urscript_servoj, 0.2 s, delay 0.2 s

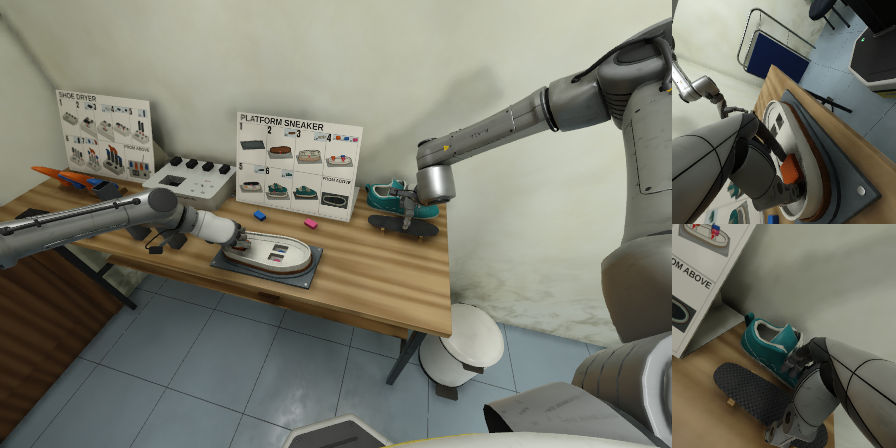R joints 95 64 -125 97 -130 39 -71, 645 -356 63, 4 9 -100, 91 -42 0, 77, tips 11 4 134, 25 98 135, 7 98 135, -11 98 131. L joints 66 56 -79 96 119 -38 -97, 656 144 52, 43 -24 -87, 46 89 -2, 22, tips 14 -23 134, 16 -74 135, 7 -48 67, -11 -47 60. Torso joints 712. Base. Camera 135 -19 631, 67 -16 -73, -23 -97 0
servoj([1.6655, 1.1200, -2.1830, 1.7016, -2.2753, 0.6754, -1.2320]) # right
rq_move(65) # right
set_thumb([0.011, 0.004, 0.134]) # right
set_index([0.025, 0.098, 0.135]) # right
set_middle([0.007, 0.098, 0.135]) # right
set_ring([-0.011, 0.098, 0.131]) # right
servoj([1.1438, 0.9807, -1.3726, 1.6751, 2.0762, -0.6548, -1.6890]) # left
rq_move(201) # left
set_thumb([0.014, -0.023, 0.134]) # left
set_index([0.016, -0.074, 0.135]) # left
set_middle([0.007, -0.048, 0.067]) # left
set_ring([-0.011, -0.047, 0.060]) # left
set_torso([0.712])
set_base([0.000, 0.000, 0.0000])

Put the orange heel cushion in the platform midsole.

rq_move(66) # right
rq_move(195) # left
set_thumb([0.014, -0.021, 0.134]) # left
set_index([0.016, -0.077, 0.136]) # left
set_middle([0.007, -0.049, 0.068]) # left
set_ring([-0.011, -0.046, 0.060]) # left
set_base([0.000, 0.000, 0.0001])
